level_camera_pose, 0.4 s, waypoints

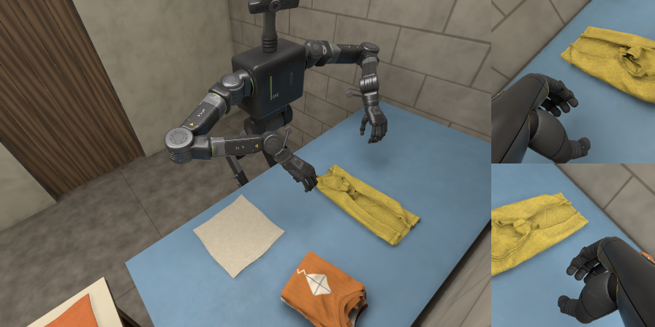R 151 768 686, 11 99 9, 86 -5 -50, 31, tips 15 24 124, 21 69 125, 4 70 125, -12 71 122, -28 73 109. L 461 767 925, -12 99 -8, -27 5 96, 47, tips 15 -16 124, 21 -78 125, 4 -78 125, -13 -78 121, -28 -80 109. Base. Camera 1712, -6 69 72, 100 9 0
R538692421511599509586495450031t500500500i500500500m500500500r500500500l500500500 L615692481488599492473505596047t500500500i500500500m500500500r500500500l500500500 B500500500

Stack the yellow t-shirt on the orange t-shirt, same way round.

R538692421511599510586495450031 L616692481488599492473505596047i500500499 B446504500
